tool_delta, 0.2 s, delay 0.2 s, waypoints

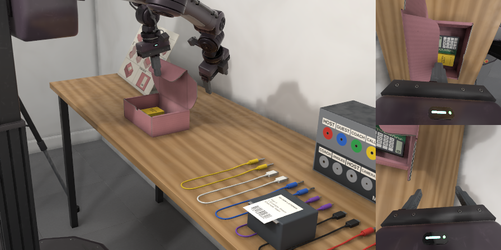R 104 452 1556, 14 81 57, 59 -54 61, 86. L -104 451 1650, 15 99 9, -84 17 -51, 0. Base. Camera 1446, 0 37 93, 100 -1 0

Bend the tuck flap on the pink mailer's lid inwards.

R500500500 L487479429501499499540 B500500500
